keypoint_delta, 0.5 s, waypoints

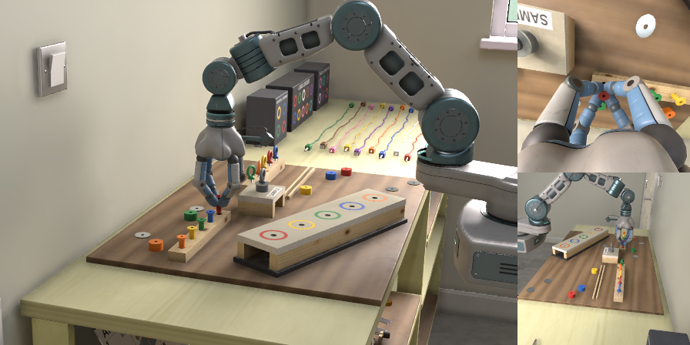R -69 548 1678, 0 100 0, -79 0 -62, 6, tips 0 -12 156, 12 0 156, 0 13 155, -12 0 156. Base. Camera 614, 1 28 96, 100 -3 0

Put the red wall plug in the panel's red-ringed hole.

R525462451496501496505501504t500506497i489500494m500489494r511500494
